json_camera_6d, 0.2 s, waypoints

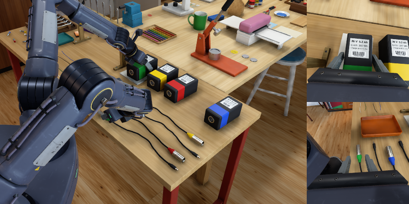R -162 43 1095, -55 20 81, 69 -43 58, 42. L -48 -173 1371, 38 37 85, 74 43 -52, 82. Camera 761, 3 -79 -62
{"right": {"position": [-0.162, 0.043, 1.095], "rotation": [-0.462, -0.881, -0.100, 0.693, -0.429, 0.579], "gripper": 0.042}, "left": {"position": [-0.048, -0.173, 1.371], "rotation": [0.559, -0.823, 0.105, 0.735, 0.432, -0.522], "gripper": 0.082}}

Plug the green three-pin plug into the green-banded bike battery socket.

{"right": {"position": [-0.173, 0.050, 1.115], "rotation": [-0.463, -0.881, -0.101, 0.694, -0.430, 0.578], "gripper": 0.036}, "left": {"position": [-0.048, -0.170, 1.373], "rotation": [0.595, -0.783, 0.184, 0.735, 0.436, -0.519], "gripper": 0.082}}
